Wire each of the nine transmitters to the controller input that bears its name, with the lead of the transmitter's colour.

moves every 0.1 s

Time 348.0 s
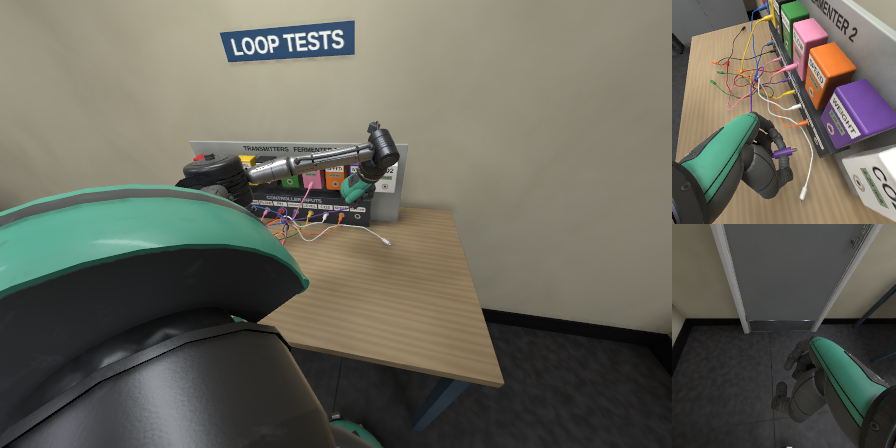C540 R643597205512589544579517442010t518529607i518565608m507543574r490540566l479539560e581513131 L514595391532587537595471485000t516464606i518443608m506455562r490457556l478458551e445548339 E552537

hold
hold
L500499500
hold
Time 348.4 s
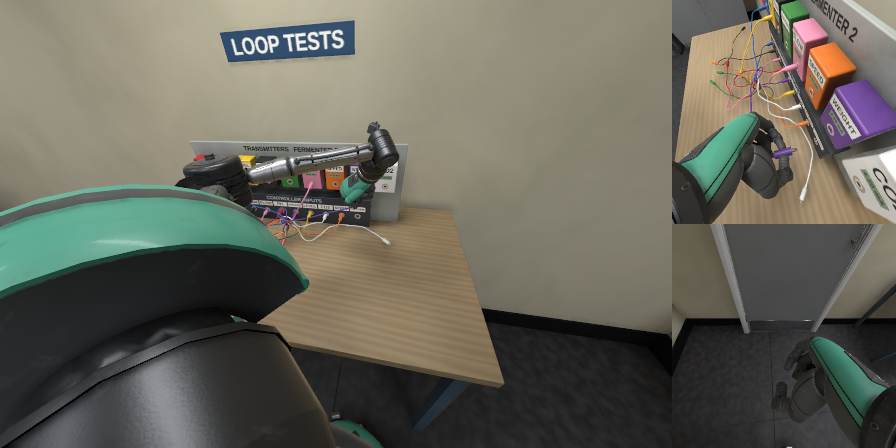C540 R643597205512589544579518442010t518529607i518565608m507543574r490540566l479539560e581513131 L514595391532587538595471485000t516464606i518443608m506455562r490457556l478458551e445548339 E552537

hold
L500500500
hold
hold
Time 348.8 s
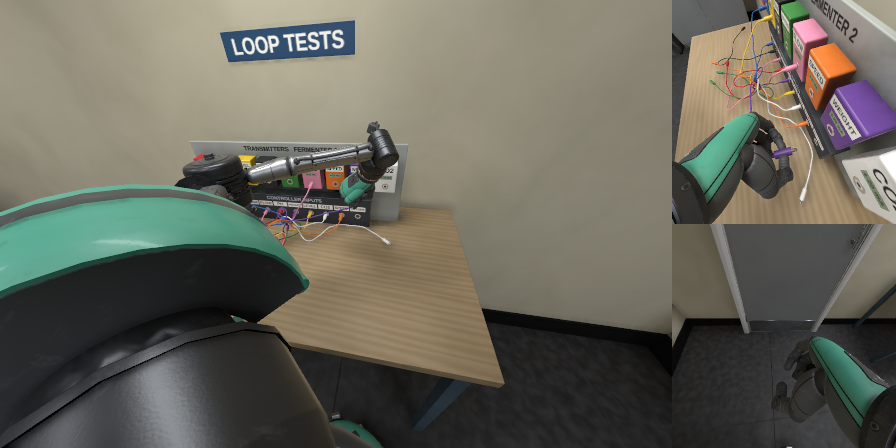C540 R643597205512589544579517442010t518529607i518565608m507543574r490540566l479539560e581513131 L514595391532587538595471485000t516464606i518443608m506455562r490457556l478458551e445548339 E552537

hold
hold
hold
hold
